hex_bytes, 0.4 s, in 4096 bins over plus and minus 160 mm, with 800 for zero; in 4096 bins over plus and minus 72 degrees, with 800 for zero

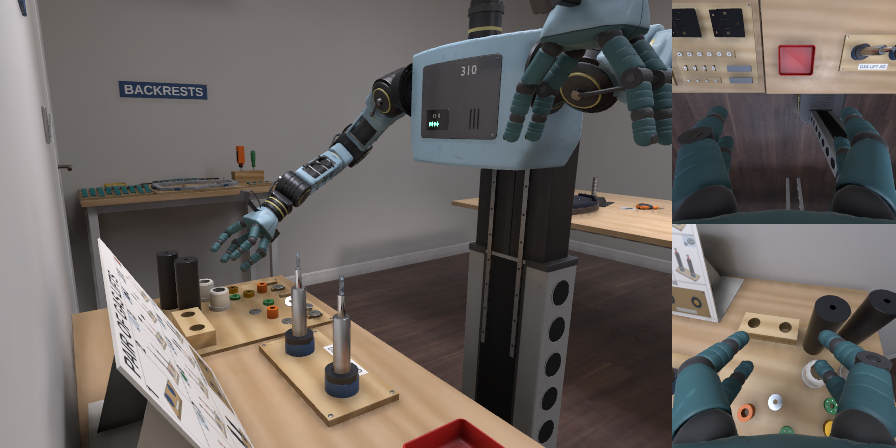R -234 277 948, -60 60 -53, -66 0 75, 71, tips 19 -43 131, 19 43 131, -19 43 132, -19 -43 131. L 242 3 448, 0 100 0, -51 0 86, 112, tips 19 66 131, 19 -66 131, -19 -66 131, -19 66 131. Base. Camera 416, 0 21 98, 100 0 0

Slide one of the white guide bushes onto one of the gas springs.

6579CF9B28008008005E78008008008008008008008008008008008007FF8047FE800800800000800800800800800800800800800800800800800800800
